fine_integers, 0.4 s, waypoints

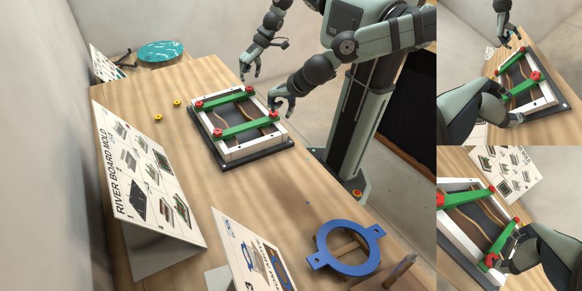R 456 -64 145, 1 2 -100, 100 1 1, 28, tips 13 11 104, 13 68 105, 6 37 62, -8 34 55. L 495 198 173, 1 -1 -100, -35 94 -1, 24, tips 13 -14 105, 12 -65 106, 5 -37 62, -8 -34 55. Base. Camera 898 744 681, -24 -68 -69, -91 40 -7
45563,-6439,14539,-22017,-22309,-393,2847,1255,1131,10450,1293,6766,10543,564,3710,6189,-842,3377,5509,49509,19815,17261,-5640,30852,-102,2434,1256,-1399,10467,1234,-6512,10583,524,-3675,6189,-830,-3418,5519,0,0,0

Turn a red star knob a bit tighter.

46183,-6399,14249,-21993,-22287,-345,2890,1211,1068,10443,1294,6786,10544,565,3711,6200,-840,3386,5490,50149,19835,16942,-5641,30920,-89,2440,1290,-1427,10467,1233,-6490,10582,523,-3689,6145,-884,-3426,5472,82,30,-4
